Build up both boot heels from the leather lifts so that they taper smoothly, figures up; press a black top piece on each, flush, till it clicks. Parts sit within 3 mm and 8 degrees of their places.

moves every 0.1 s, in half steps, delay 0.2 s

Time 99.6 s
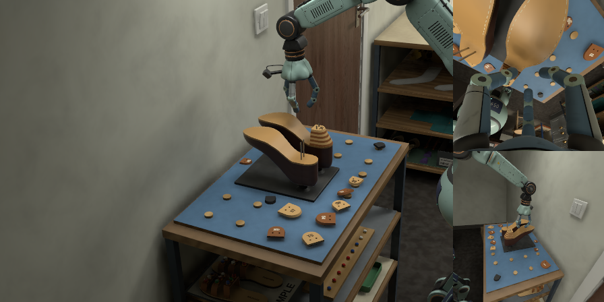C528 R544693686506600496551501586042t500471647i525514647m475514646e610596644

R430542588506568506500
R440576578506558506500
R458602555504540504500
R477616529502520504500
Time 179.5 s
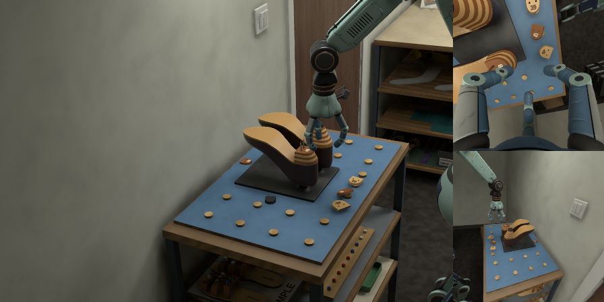C528 R557699628500600501526501403058t500463646i532518646m468519646e624581621

R531540463502414500500
R525572469502414500500
R519602477504418498500
R514618484504428498500
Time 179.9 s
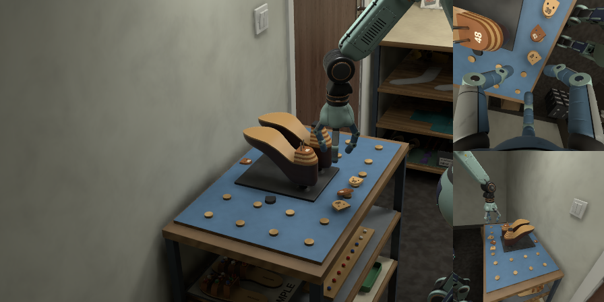C528 R564705620499600502579502439058t500463646i532518646m468519646e627579618

R508618490502446500500
R504594496500470500500
R502560498500488500500
R500530500
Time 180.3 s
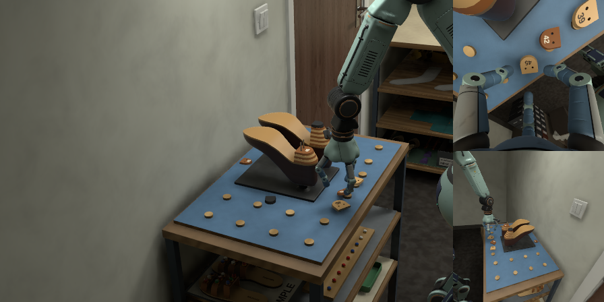C528 R567729617499600503598502482058t500463646i532518646m468519646e610588617

R500510500500500502500
hold
hold
R500510502
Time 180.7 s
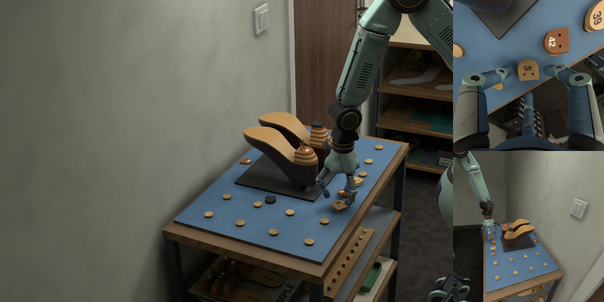C528 R567735617499600503599502485058t500463646i532518646m468519646e604593617

R498522504
R498530504
R500530502
R500524500
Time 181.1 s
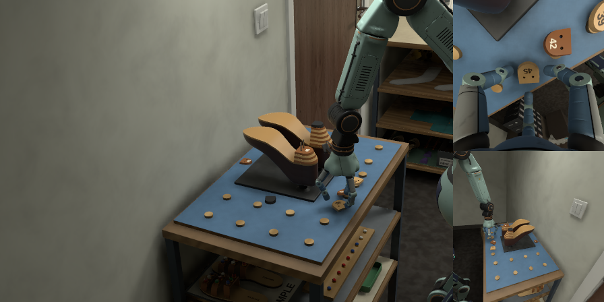C528 R567738618498600503599502485058t500463646i532518646m468519646e602595618

R500516500t500505500i495497500m504497500
R500508500t500501500i499499500m501499500
Rt500504500i494497499m506497499
Rt500504500i496498500m504498500
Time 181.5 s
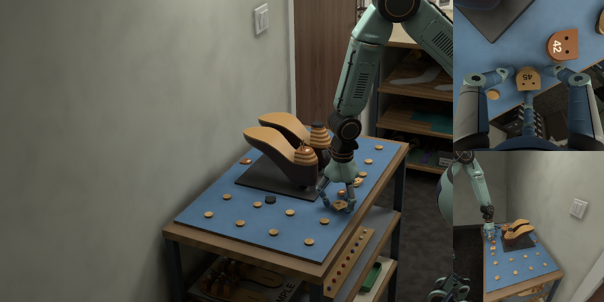C528 R567743618498600503599502485054t500465646i530517646m469518646e598598618

Rm503498501
Rt500504501i497498501m503498501
Rt500504501i497498501m503498501
Rt500502500i499500500m502499500
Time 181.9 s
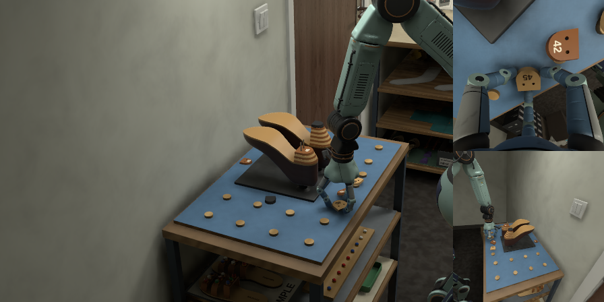C528 R567743618498600503599502485044t500470646i526515646m473515647e598599618

Rt500504499i494497498m506497498
Rt500508497i489494495m511494495
Rt500510496i486492494m514492494
Rt500510496
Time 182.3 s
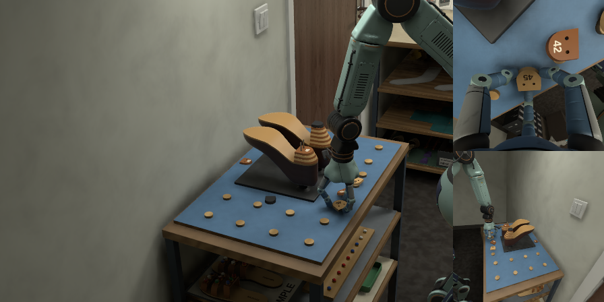C528 R567743618498600503599502485041t500472647i524514646m475514647e598598618

R500498500i488493495
R500486500
R500468500500502500500
R500432502500508500500
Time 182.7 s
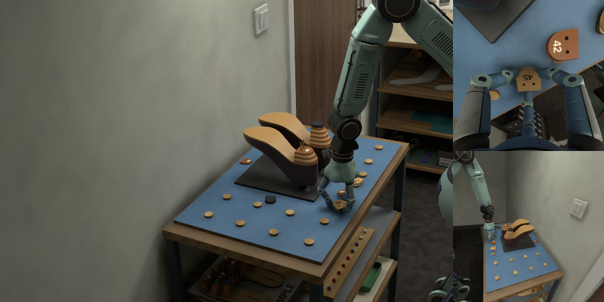C528 R567742618498600503599502485039t500473646i524513646m476514646e599598618

R498398504498520500500
R494374508498544500500
R490372512498568498500
R483376519496582496500
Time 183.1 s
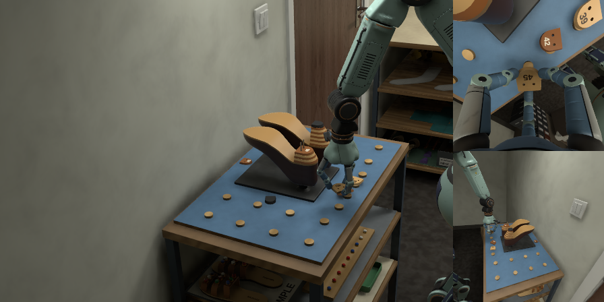C528 R566726618498600503596503474039t500473646i524513646m476514646e609589618

R475388527496586498500
R469414535498590498500
R467450539498588496500
R463482541498588496500
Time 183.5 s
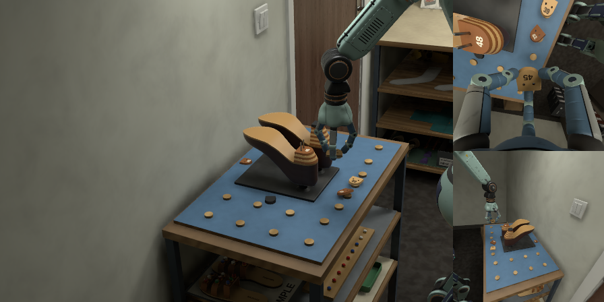C528 R562700623500600501564501423039t500473646i524513646m476514646e626580619

R461496543500588496500
R463500543502588496500
R465500541502588496500
R465500539502588496500
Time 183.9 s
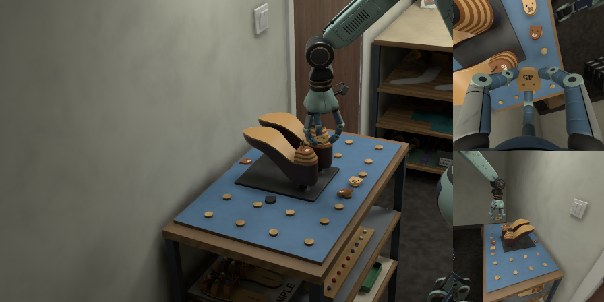C528 R555696632503600499504499400039t500473646i524513646m476514646e623581621

R467502537502590496500
R473502531502588496500
R481500523502584498500
R486500514504572498500
